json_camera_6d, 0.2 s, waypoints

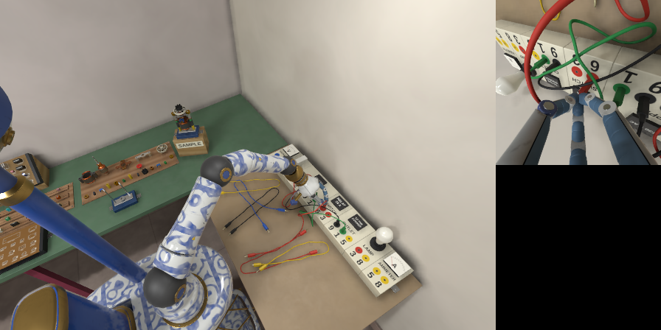R 321 151 1058, 69 59 41, 3 -59 81, 0, tips 0 -6 148, 6 4 149, -7 4 148. Base. Camera 1052, -10 -64 -76
{"arm": {"position": [0.321, 0.151, 1.058], "rotation": [-0.720, 0.546, 0.429, 0.034, -0.590, 0.807], "gripper": 0.000, "thumb": [0.000, -0.006, 0.148], "index": [0.006, 0.004, 0.149], "middle": [-0.007, 0.004, 0.148]}, "base": [0.000, 0.000, 0.000]}

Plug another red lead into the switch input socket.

{"arm": {"position": [0.322, 0.156, 1.064], "rotation": [-0.744, 0.533, 0.402, 0.016, -0.588, 0.809], "gripper": 0.000, "thumb": [0.000, 0.003, 0.144], "index": [-0.006, -0.003, 0.143], "middle": [0.004, -0.002, 0.142]}, "base": [0.000, 0.000, 0.000]}
